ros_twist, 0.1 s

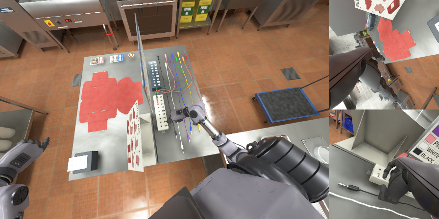R 336 -198 74, -1 19 -98, 55 82 15, 8, tips 15 30 108, 22 63 109, 5 43 74, -11 40 66, -27 38 60. L 545 431 353, 76 41 -49, -28 90 33, 71, tips 15 12 123, 26 -104 124, 5 -44 74, -11 -40 66, -27 -37 59. Base. Head -34 69. Camera 206 -32 843, 30 -20 -93, -57 -82 0

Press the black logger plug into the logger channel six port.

right_twist: {linear: {x: -0.080, y: 0.016, z: -0.058}, angular: {x: 0.06, y: 0.85, z: -0.24}}
right_gripper: {position: 0.008}
right_thumb: {thumb_x: 0.000, thumb_y: 0.000, thumb_z: 0.000}
right_index: {index_x: 0.000, index_y: 0.000, index_z: 0.000}
right_middle: {middle_x: 0.000, middle_y: 0.000, middle_z: 0.000}
right_ring: {ring_x: 0.000, ring_y: 0.000, ring_z: 0.000}
right_little: {little_x: 0.000, little_y: 0.000, little_z: 0.000}
left_twist: {linear: {x: 0.000, y: 0.000, z: 0.000}, angular: {x: 0.00, y: 0.00, z: 0.00}}
left_gripper: {position: 0.072}
left_thumb: {thumb_x: 0.000, thumb_y: 0.000, thumb_z: 0.000}
left_index: {index_x: 0.000, index_y: 0.000, index_z: 0.000}
left_middle: {middle_x: 0.000, middle_y: 0.000, middle_z: 0.000}
left_ring: {ring_x: 0.000, ring_y: 0.000, ring_z: 0.000}
left_little: {little_x: 0.000, little_y: 0.000, little_z: 0.000}
cmd_vel: {linear: {x: 0.000, y: 0.000}, angular: {z: 0.00}}
head: {pan: 0.00, tilt: 0.00}
